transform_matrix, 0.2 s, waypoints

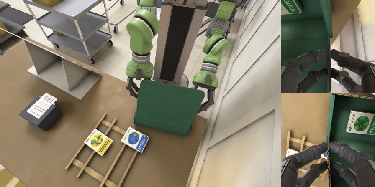R 587 -117 963, 24 0 -97, -14 99 -4, 0, tips 18 -6 146, 18 7 146, -18 8 145, -18 -5 146. L 588 120 933, 82 -9 -56, 13 99 3, 0, tips 18 9 144, 18 -5 143, -18 -6 143, -18 8 143. Base. Camera 902 -30 1460, -53 -13 -84, -24 97 0
right matrix: -0.961 -0.135 0.243 0.587 -0.141 0.990 -0.005 -0.117 -0.240 -0.039 -0.970 0.963; gripper: 0.000; thumb: 0.018 -0.006 0.146; index: 0.018 0.007 0.146; middle: -0.018 0.008 0.145; ring: -0.018 -0.005 0.146
left matrix: -0.556 0.132 0.821 0.588 0.102 0.991 -0.090 0.120 -0.825 0.033 -0.564 0.933; gripper: 0.000; thumb: 0.018 0.009 0.144; index: 0.018 -0.005 0.143; middle: -0.018 -0.006 0.143; ring: -0.018 0.008 0.143
base: 0.000 0.000 0.000

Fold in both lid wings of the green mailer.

right matrix: -0.970 0.021 0.241 0.584 0.021 1.000 -0.005 -0.109 -0.241 0.000 -0.971 0.961; thumb: 0.019 0.007 0.139; index: 0.018 -0.013 0.136; middle: -0.018 -0.012 0.134; ring: -0.018 0.015 0.135
left matrix: -0.563 -0.025 0.826 0.586 -0.019 1.000 0.017 0.111 -0.826 -0.006 -0.564 0.929; thumb: 0.018 0.001 0.140; index: 0.018 0.005 0.138; middle: -0.018 0.005 0.137; ring: -0.018 -0.006 0.137
